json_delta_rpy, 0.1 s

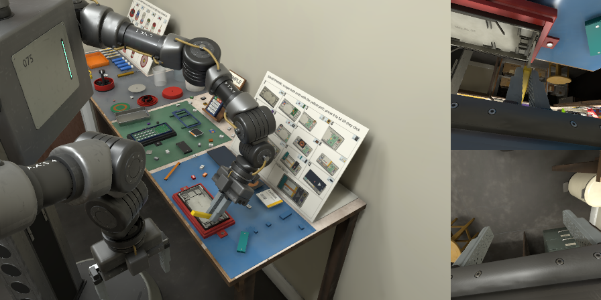R 399 -330 179, 0 0 -100, 73 68 0, 110. L 497 -33 62, -50 -42 -76, 64 -77 0, 11. Base. Camera 613 -728 797, -10 80 -60, 99 12 0

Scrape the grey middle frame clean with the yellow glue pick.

{"left": {"position": {"x": 2.1, "y": 1.4, "z": 0.1}, "grip": 0.00}}
